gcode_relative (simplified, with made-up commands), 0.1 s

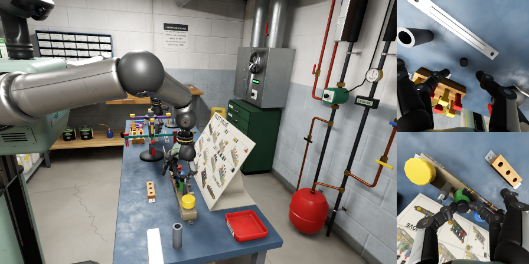R 545 -98 98, -3 2 -100, -67 74 3, 17, tips 0 -19 144, 23 77 145, 0 16 146, -23 77 145. L 503 534 79, 0 -1 -100, 45 -89 0, 51, tips 0 35 145, 23 -103 129, 0 -34 147, -23 -100 131. Base. Camera 387 -840 564, 26 90 -35, 96 -26 5

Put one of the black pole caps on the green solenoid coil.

T1 G91 G1 X-0.5 Y-0.3 Z0.0 A0.0 B0.0 C0.0 S2.3
T1 M100 (thumb) 0.0 -5.2 1.4
T1 M100 (middle) 0.0 7.9 4.0
T2 G91 G1 X0.4 Y-1.1 Z-12.3 A0.0 B0.0 C0.0 S46.5
T2 M100 (thumb) 0.0 -4.4 0.0
T2 M100 (middle) 0.0 3.6 0.0
T2 M100 (ring) 0.0 0.2 1.2
